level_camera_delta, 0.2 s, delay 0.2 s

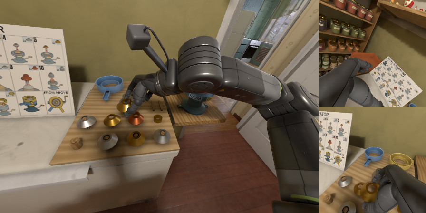R -77 209 248, -55 82 -15, -28 -2 96, 36, tips 15 11 125, 15 79 125, 6 44 67, -10 41 59, -21 40 54. L -364 -93 -96, 6 46 88, 100 1 -8, 96, tips 15 12 123, 21 -106 124, 4 -106 125, -13 -107 122, -28 -104 102. Base. Head -20 24. Camera 330, 6 64 77, 99 -10 0

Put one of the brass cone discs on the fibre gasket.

R590469554500524500485t500506500i500495500m500500500r500500500l501499501 L500500500 B500500500
